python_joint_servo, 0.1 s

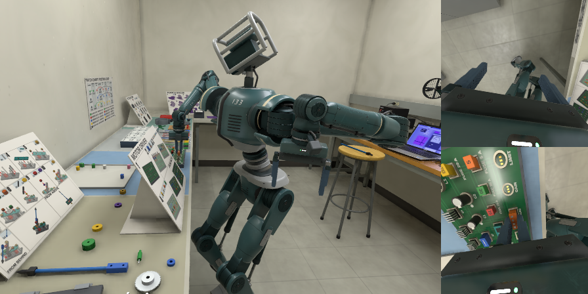R joints 43 124 -86 136 -99 47 -50, 160 -456 54, 0 0 -100, -91 41 0, 13. L joints 89 128 -69 141 -73 102 -123, 161 426 224, 0 -1 -100, 66 -75 1, 110. Torso joints 378. Base. Camera 643 821 500, -49 -82 -29, -86 50 5
right.servo_j([0.758, 2.162, -1.502, 2.367, -1.726, 0.824, -0.870])
right.gripper.move(0.013)
left.servo_j([1.555, 2.234, -1.202, 2.464, -1.276, 1.780, -2.153])
left.gripper.move(0.110)
torso.move(0.378)
base.move(0.000, 0.000, 0.000)

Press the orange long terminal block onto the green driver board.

right.servo_j([0.752, 2.143, -1.518, 2.356, -1.748, 0.809, -0.857])
right.gripper.move(0.007)
left.servo_j([1.555, 2.231, -1.200, 2.465, -1.275, 1.781, -2.149])
